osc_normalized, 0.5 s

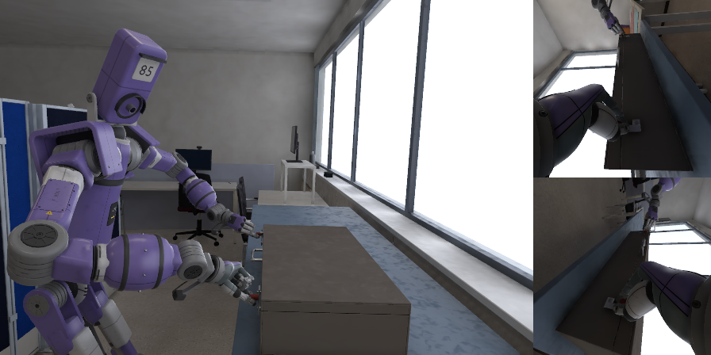R 499 -243 120, 76 -1 -65, 1 100 0, 0, tips 18 36 124, 17 52 124, 6 45 62, -10 43 55. L 504 327 116, 89 -1 -46, -15 94 -30, 0, tips 17 -42 122, 17 -55 124, 7 -45 62, -10 -43 56. Base. Camera 512 -1105 543, 2 99 -12, 100 -2 3

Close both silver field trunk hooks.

[0.009, -0.001, -0.016, 0.001, -0.006, -0.002, 1.00, -0.004, 0.009, -0.002, -0.007, 0.016, 0.009, 0.000, 0.000, 0.000, 0.000, 0.000, 0.000, 0.007, -0.009, -0.016, 0.000, 0.000, 0.000, 0.99, 0.000, 0.000, 0.000, 0.000, 0.000, 0.000, 0.000, 0.000, 0.000, 0.000, 0.000, 0.000, 0.000, 0.000, 0.000]
